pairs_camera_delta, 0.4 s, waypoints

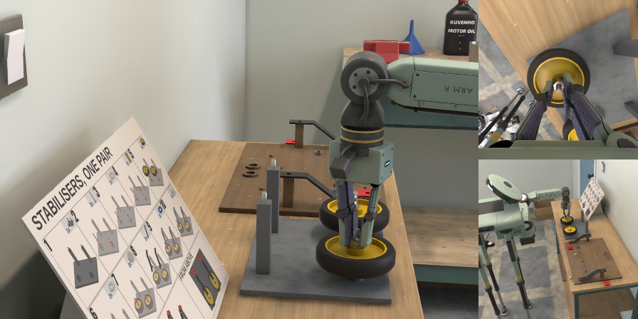R 183 114 1178, 0 95 30, -84 -16 52, 16. Base. Camera 551, 0 -95 -30

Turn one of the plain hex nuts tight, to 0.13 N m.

position x=-1 y=+0 z=+1 rotation rx=-0.3 ry=+34.0 rz=+10.7 grip=-8 | base forward=+0 left=+0 turn_left=+0.0
